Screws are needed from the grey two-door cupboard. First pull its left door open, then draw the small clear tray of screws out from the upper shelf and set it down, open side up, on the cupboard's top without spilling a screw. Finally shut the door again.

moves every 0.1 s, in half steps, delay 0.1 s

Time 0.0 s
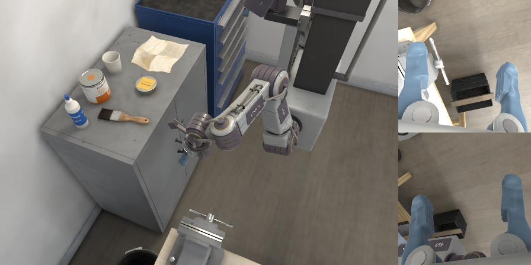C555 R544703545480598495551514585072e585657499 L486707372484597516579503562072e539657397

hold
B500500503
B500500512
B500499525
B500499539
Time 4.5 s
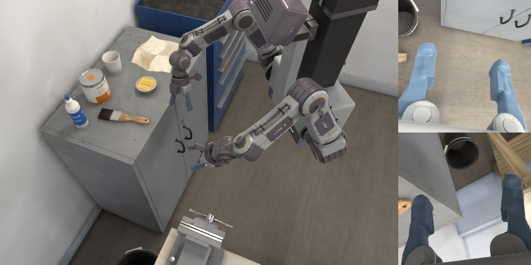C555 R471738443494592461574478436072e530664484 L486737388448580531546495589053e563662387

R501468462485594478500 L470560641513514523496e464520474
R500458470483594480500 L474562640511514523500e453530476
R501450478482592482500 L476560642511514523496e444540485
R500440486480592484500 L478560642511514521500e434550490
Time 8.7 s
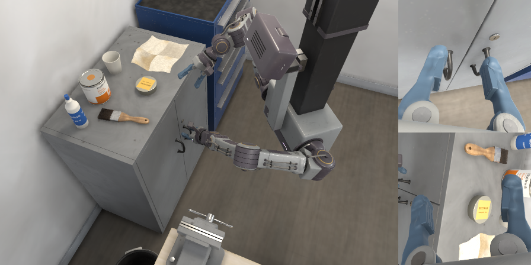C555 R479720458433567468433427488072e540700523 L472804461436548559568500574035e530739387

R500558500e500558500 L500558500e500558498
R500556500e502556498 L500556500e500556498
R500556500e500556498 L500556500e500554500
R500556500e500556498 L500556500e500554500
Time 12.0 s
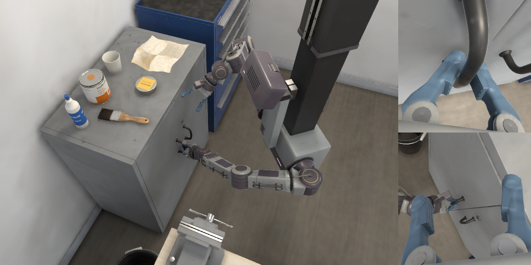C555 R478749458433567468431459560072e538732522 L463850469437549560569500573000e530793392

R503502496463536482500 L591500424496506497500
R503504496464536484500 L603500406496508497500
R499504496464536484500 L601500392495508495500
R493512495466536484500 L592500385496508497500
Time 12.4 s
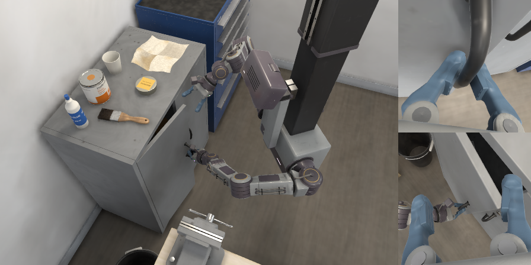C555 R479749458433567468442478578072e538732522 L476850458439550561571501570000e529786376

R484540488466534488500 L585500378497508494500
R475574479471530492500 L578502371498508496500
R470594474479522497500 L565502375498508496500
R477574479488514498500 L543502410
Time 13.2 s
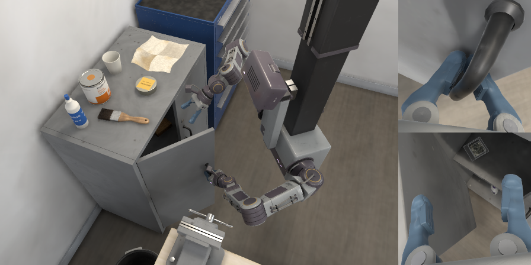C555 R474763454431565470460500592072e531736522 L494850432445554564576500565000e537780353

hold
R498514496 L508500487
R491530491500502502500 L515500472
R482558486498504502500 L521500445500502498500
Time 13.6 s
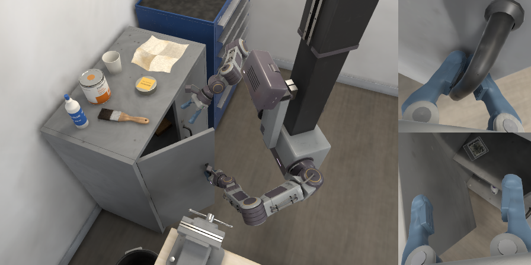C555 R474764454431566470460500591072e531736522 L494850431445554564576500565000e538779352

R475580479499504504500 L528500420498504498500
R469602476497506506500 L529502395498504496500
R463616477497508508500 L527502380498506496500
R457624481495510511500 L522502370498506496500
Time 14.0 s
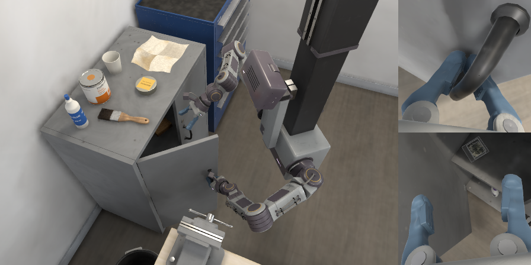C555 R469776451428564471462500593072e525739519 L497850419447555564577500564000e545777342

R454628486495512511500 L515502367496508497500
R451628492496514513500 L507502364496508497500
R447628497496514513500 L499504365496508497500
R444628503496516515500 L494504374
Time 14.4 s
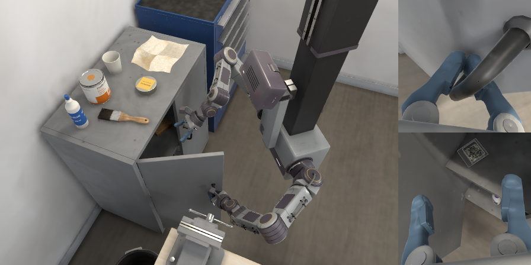C555 R461794449423559475468499595072e516745514 L498850399450557566580500560000e555773333

R440626508496518517500 L491504384498504496500
R443616511496518517500 L492504406498504496500
R449604513496516515500e452570472 L495504428
R461584511496514513500e462568487 L502504453
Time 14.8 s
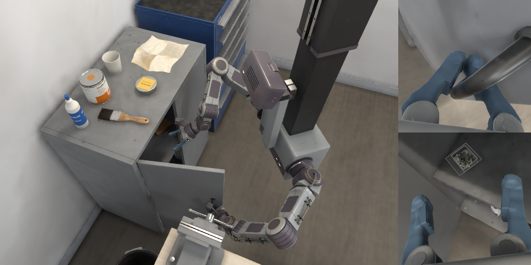C555 R451813449417552480477499597072e507754508 L495850383453558567582500557000e559773330

R473564510497510510500e469564498 L507504473498500498500
R485540506e480546503 L510504485
hold
hold
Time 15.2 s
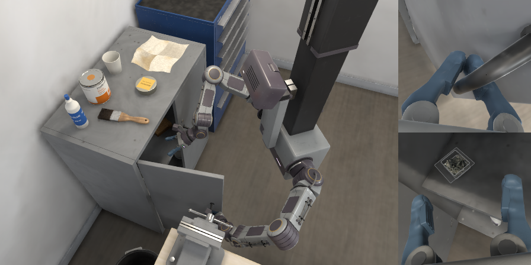C555 R446822451413547484482500598072e504762507 L494850380454558567582500557000e560773330

hold
hold
hold
hold
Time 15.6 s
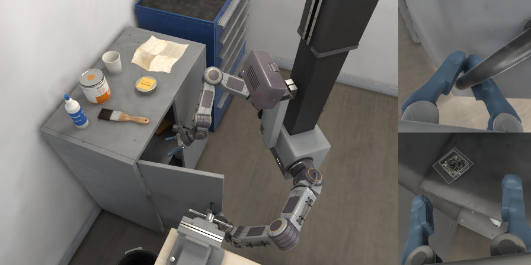C555 R446823451413547484482500598072e503762507 L494851379454559567582500557000e560773330

hold
R504500498
hold
R506502497
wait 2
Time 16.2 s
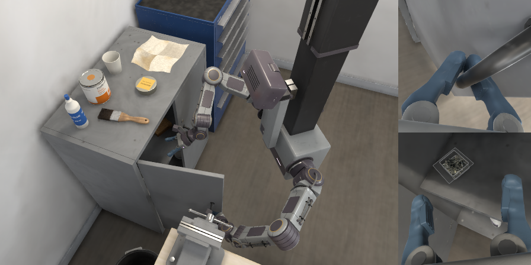C555 R446823451413547484482500598072e503762507 L495851379454559566582500557000e560773330

hold
R502500500500502500500
R503500508 L502500504500500500500 B501501502
R507500519500504500500 L502500512500502500500 B502502507
R511500535500506500500 L499500524500504500500 B503504512
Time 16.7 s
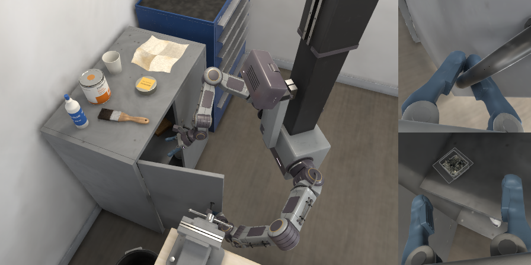C555 R446823451413547484482500598072e503762507 L495851379453558566582500557000e560773330

R512502549500508500500 L496500535500508500500 B504505516
R516502560500510500500 L497500543500510498500 B505506519
R519504568500510498500 L498500549500510498500 B506507521
R519502572500512498500 L498500551498510498500 B506507521
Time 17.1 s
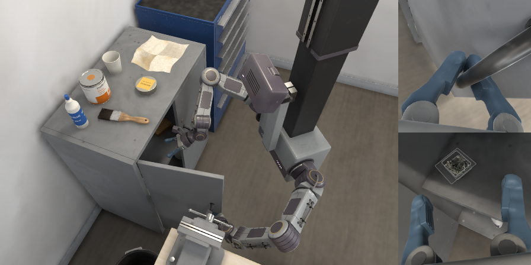C555 R446822449413547484482500598072e500762506 L494851378453558566582500558000e560773328

R521502570500510498500 L498500549498510498500 B505506520
R520502564500510500500 L500500544500510498500 B504505517
R517502554500508500500 L503500536500508498500 B504504513
R513502537 L503500526 B503503509
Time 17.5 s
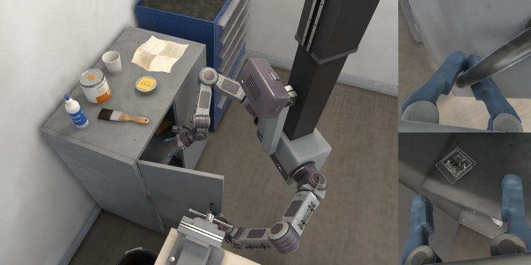C555 R446822450413547484482500598072e499763507 L494851378453558566582500558000e560774327

R507502521500504500500
hold
hold
hold
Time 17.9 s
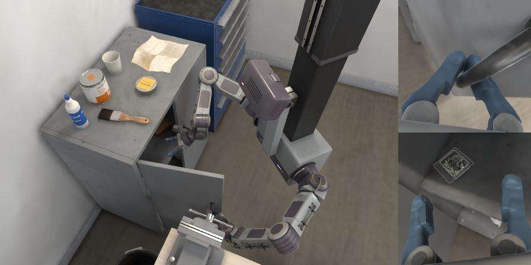C555 R447823451413547485483500598072e499763508 L495851379454559566582500557000e560774327

hold
hold
R491508491500496500497 L502500500
R480518482500494498492 L502500500
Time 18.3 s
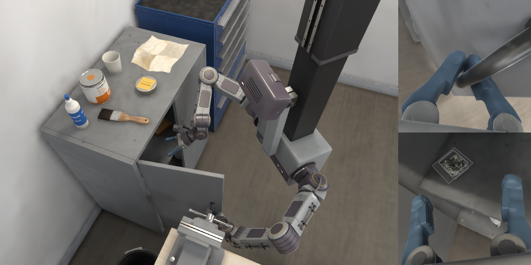C555 R446823451413547485482500598072e499763508 L495851379454559566582500557000e560774327

R462532469501488496500
R444542455501482494486
R428552443503478494500
R417560434503472494490
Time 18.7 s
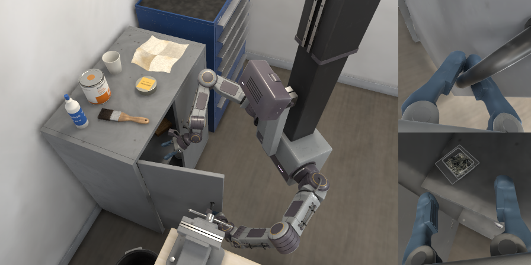C555 R439829445416550479476499597056e497766506 L495851379454559566582500557000e560774327

R410564429503470494500
R408568425501468492490
R408568425501468492500
R410568425501470492491
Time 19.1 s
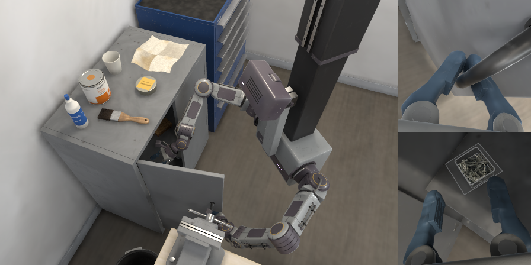C555 R425839434422554468462499592042e492772495 L495851379454559566582500557000e559774327

R416562430501472494500
R425556437501474494496
R441544449501478496500
R457532461501484496500
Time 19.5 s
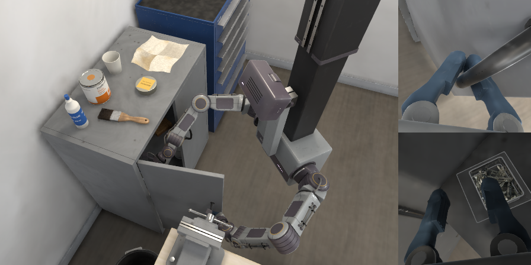C555 R413848424429557459450500586034e489782482 L495851379454559566582500557000e559774327

R475520477
R488510487
hold
hold
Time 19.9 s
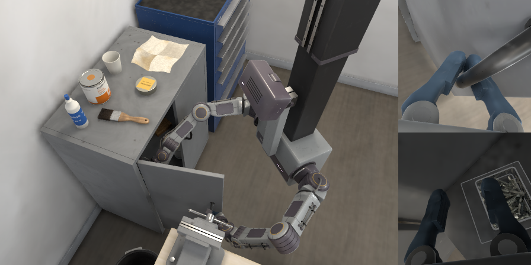C555 R410850422431558456446500584034e490787477 L495851379454559566582500557000e560774327

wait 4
R498502500
hold
hold
hold
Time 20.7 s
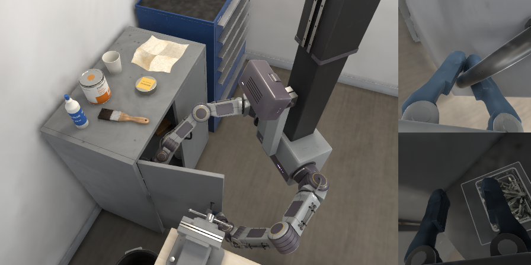C555 R409850422431558456446500584034e490787476 L495851379454559566582500557000e560774327

hold
R496516497
R489532495
R487548492498498500500
R487554492
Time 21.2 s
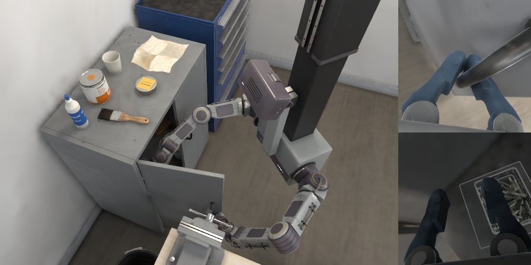C555 R408854421431558456446500584034e490791474 L495851379454559566582500557000e560774327

R491552495
R496544497
R498530498
hold
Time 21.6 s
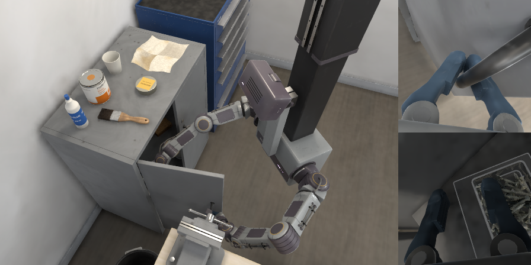C555 R407861420432557455445501584034e493800469 L495851379454559566582500557000e559774327

hold
R502502500500500500481
hold
R502500500
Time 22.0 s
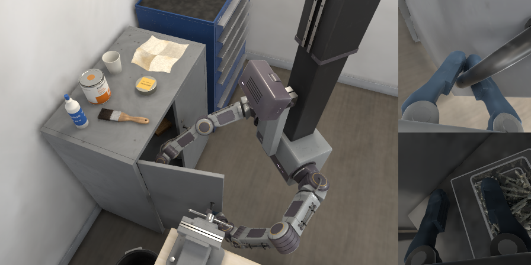C555 R407862420432557455445501584028e493801468 L495851379454559566582500557000e560774327

hold
hold
hold
R502498500
R504484501500500500492
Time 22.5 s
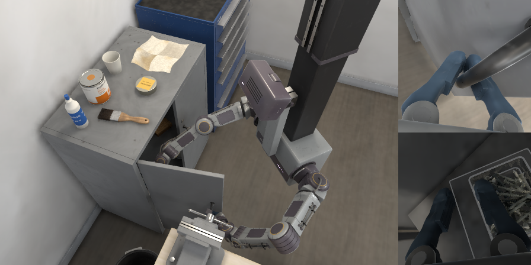C555 R407862420431557455445500584021e493801469 L495851379454559566582500557000e560774327

R509468505
R515458510
R520456514
R520468512
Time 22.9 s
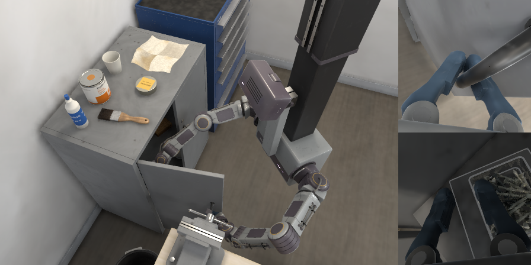C555 R408857421431557455446500584021e491793474 L495851379454559566582500557000e560774327

hold
hold
hold
hold
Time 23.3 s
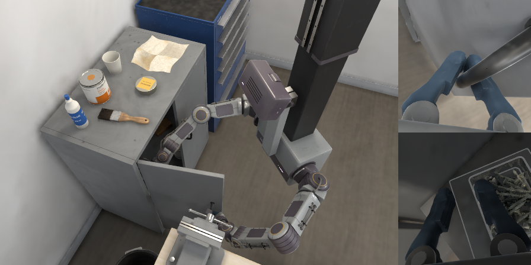C555 R410854422432557455445501584021e490790477 L495851379454559566582500557000e560774327

hold
R516494502
R537486503
R565476506
R592468508e502428560
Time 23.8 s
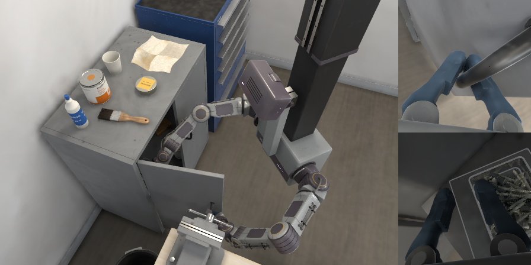C555 R413853423431557455446500584021e489786481 L495851379454559566582500557000e560774327

R616458509e507422568
R633454511e513424571
R641450512
R643446512
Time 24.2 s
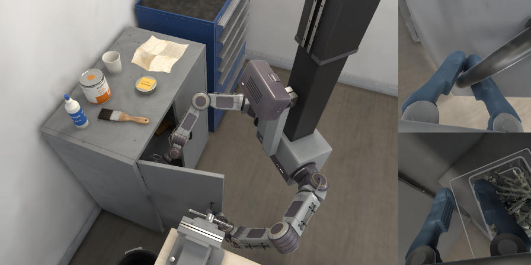C555 R429847425431557455446500584021e491775491 L495851379454559566582500557000e560774327

R640436510
R634426509
R624412506
R612400506
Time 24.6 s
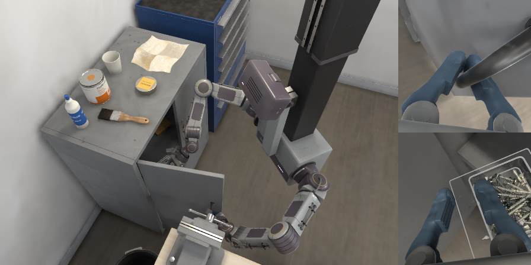C555 R450837427431557455446501584021e495766500 L495851379454559566582500557000e560774327

R593384502
R573372501
R552360497502500502500
R534354498
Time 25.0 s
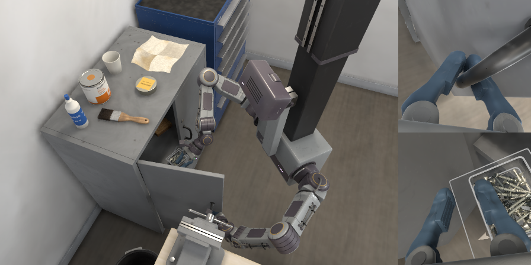C555 R464820427432557454445501583021e501753503 L495851379454559566582500557000e560774327

R520350495
R509348493
R505346491
R503344490
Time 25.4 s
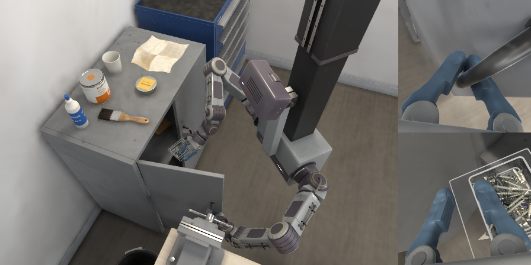C555 R467798427432557455445500583021e510742505 L495851379454559566582500557000e560774327

R503344490e537466505
R503344490e522480499
R501346490e517480490
R496348488e523472477
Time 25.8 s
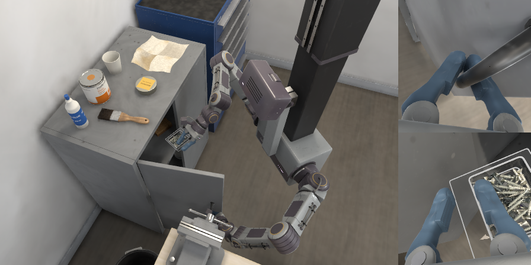C555 R467774425431557455445500584021e515737505 L495851379454559566582500557000e560774327

R478356487
R454370484
R417400482
R387434480
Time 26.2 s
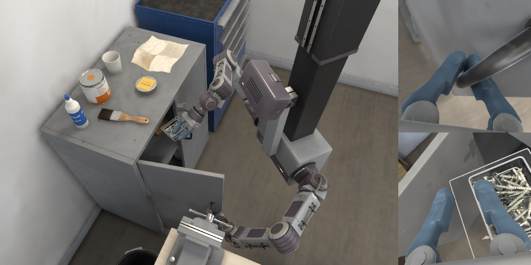C555 R464753423432558455445500583021e518732499 L495851379454559566582500557000e560774327

R364470481
R353494483
R349508483
R349514483
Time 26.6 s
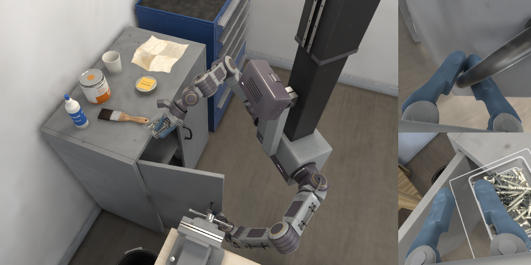C555 R444747420433558455445501583021e513734486 L495851379454559566582500557000e560774327

R357518484
R373524486
R406530490
R436536492
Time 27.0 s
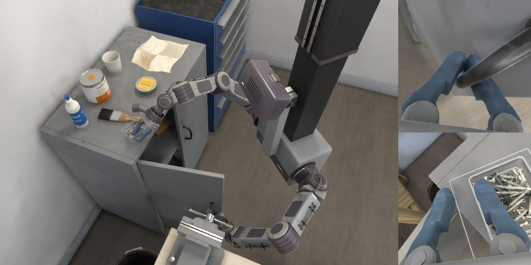C555 R423750417433558454445501583021e507741468 L495851379454559566582500557000e560774327

R465542496
R482542498
R492532499
hold
